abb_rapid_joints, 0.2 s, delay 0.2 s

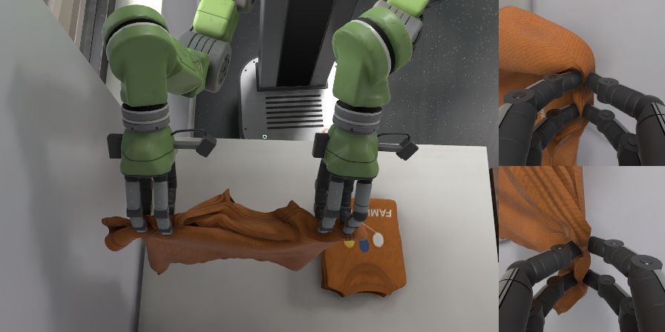R joints 22 23 47 91 135 148 114, 615 -348 549, 76 -5 -64, 64 -3 76, 0, tips 17 -5 147, 18 11 148, -18 6 148, -18 -9 148. L joints -35 26 55 67 116 125 -24, 629 -89 550, 76 -13 -64, 65 1 76, 0, tips 18 9 146, 18 -7 146, -18 -8 147, -18 7 147. Torso joints 805. Base. Camera 705 -216 1203, -25 1 -97, 5 100 0
T_ROB_R: MoveAbsJ [21.9,23.1,47.4,91.2,135.2,147.6,113.5], vmax, fine, tool0;
T_ROB_R: g_MoveTo 0.5;
T_ROB_R: Set_thumb [16.7,-5.5,147.4];
T_ROB_R: Set_index [18.4,11.0,148.3];
T_ROB_R: Set_middle [-18.4,6.4,147.7];
T_ROB_R: Set_ring [-18.4,-8.9,147.6];
T_ROB_L: MoveAbsJ [-35.3,26.2,55.2,67.3,116.1,125.5,-24.3], vmax, fine, tool0;
T_ROB_L: g_MoveTo 0.1;
T_ROB_L: Set_thumb [17.7,9.0,146.4];
T_ROB_L: Set_index [18.4,-7.1,146.4];
T_ROB_L: Set_middle [-18.4,-8.5,147.1];
T_ROB_L: Set_ring [-18.4,6.7,147.4];
Set_torso [805.0];
Set_base [0.0,0.0,0.0];

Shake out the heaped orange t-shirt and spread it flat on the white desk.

T_ROB_R: MoveAbsJ [21.9,23.1,47.4,91.3,135.3,147.5,113.6], vmax, fine, tool0;
T_ROB_R: g_MoveTo 0.0;
T_ROB_R: Set_thumb [18.4,20.5,131.9];
T_ROB_R: Set_index [18.4,-27.2,124.2];
T_ROB_R: Set_middle [-18.4,-29.5,123.6];
T_ROB_R: Set_ring [-18.4,27.2,124.1];
T_ROB_L: MoveAbsJ [-35.3,26.2,55.2,67.4,116.1,125.4,-24.2], vmax, fine, tool0;
T_ROB_L: g_MoveTo 0.0;
T_ROB_L: Set_thumb [18.5,-14.3,132.9];
T_ROB_L: Set_index [18.4,26.6,124.9];
T_ROB_L: Set_middle [-18.4,26.7,124.0];
T_ROB_L: Set_ring [-18.4,-29.0,123.6];
Set_base [-0.1,0.0,0.0];
